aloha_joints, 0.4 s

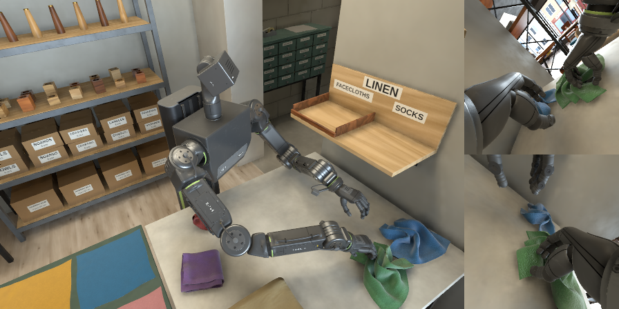R joints 56 16 -60 67 59 -43 -8, 645 14 36, 15 16 -97, 66 72 22, 23, tips 13 22 104, 18 58 105, 3 58 105, -11 58 102, -24 60 92. L joints 25 22 -31 112 1 -65 34, 590 114 101, 43 -5 -90, -89 11 -44, 36, tips 13 -15 104, 17 -64 105, 4 -64 105, -11 -64 102, -23 -66 92. Torso joints 651. Base. Camera 686 -679 907, -52 63 -58, 80 59 -8
[0.440, 0.386, -0.548, 1.948, 0.022, -1.138, 0.590, 0.45, 0.013, -0.015, 0.104, 0.017, -0.064, 0.105, 0.004, -0.064, 0.105, -0.011, -0.064, 0.102, -0.023, -0.066, 0.092, 0.974, 0.277, -1.055, 1.173, 1.028, -0.747, -0.140, 0.29, 0.013, 0.022, 0.104, 0.018, 0.058, 0.105, 0.003, 0.058, 0.105, -0.011, 0.058, 0.102, -0.024, 0.060, 0.092, 0.651, 0.000, 0.000, 0.000]

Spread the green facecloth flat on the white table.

[0.440, 0.386, -0.548, 1.947, 0.022, -1.137, 0.590, 0.45, 0.013, -0.014, 0.104, 0.018, -0.065, 0.105, 0.004, -0.064, 0.106, -0.011, -0.064, 0.102, -0.023, -0.067, 0.092, 0.973, 0.312, -1.054, 1.237, 1.014, -0.789, -0.101, 0.51, 0.013, 0.012, 0.104, 0.018, 0.067, 0.105, 0.003, 0.067, 0.105, -0.011, 0.068, 0.102, -0.024, 0.067, 0.092, 0.651, 0.000, 0.000, 0.000]
